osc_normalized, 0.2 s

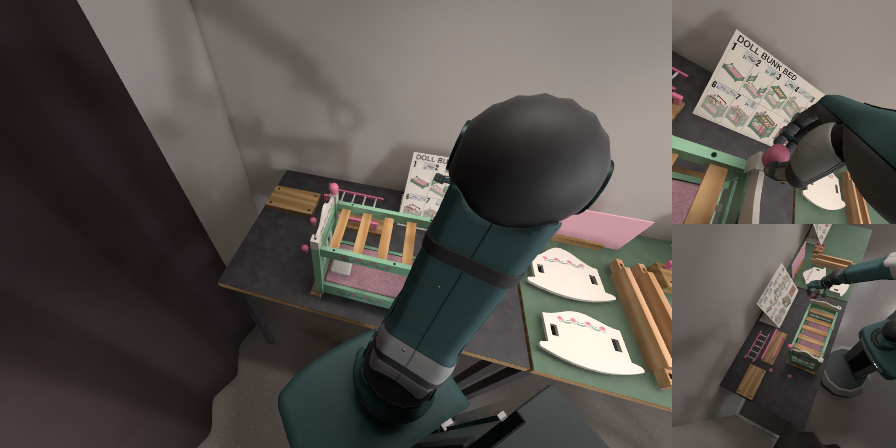R 317 -397 346, 1 2 -100, 50 -87 -1, 20, tips 15 29 125, 21 65 125, 4 64 125. Base. Camera 9 138 895, 57 -29 -77, -45 -89 0

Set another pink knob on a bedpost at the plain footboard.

[0.001, 0.000, -0.017, 0.000, 0.000, 0.000, 0.88, 0.000, 0.000, 0.000, 0.000, 0.000, 0.000, 0.000, 0.000, 0.000, 0.000, 0.000, 0.000]
